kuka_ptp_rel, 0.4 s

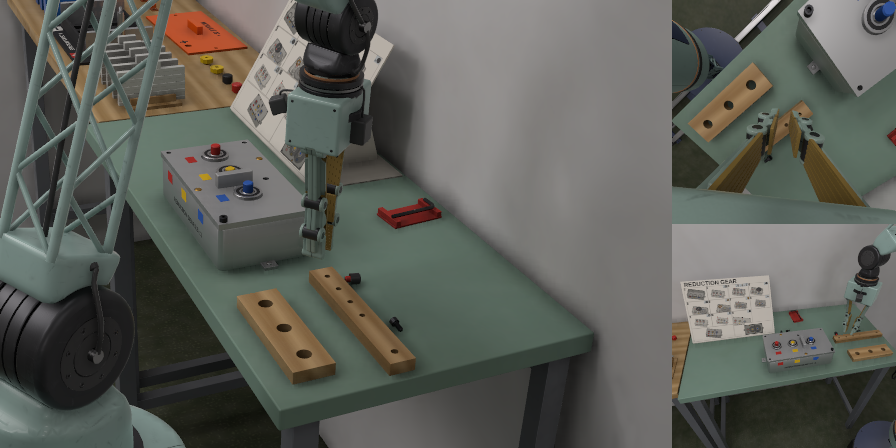R joints 61 15 131 2 34 74, 280 -441 104, 2 2 -100, 68 -73 0, 20. Torso joints 26. Base. Camera -1006 161 869, 80 -39 -46, -41 -91 5

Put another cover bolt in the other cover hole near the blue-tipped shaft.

PTP_REL {A1 8.44, A2 3.51, A3 -0.54, A4 -0.09, A5 -3.08, A6 19.11}
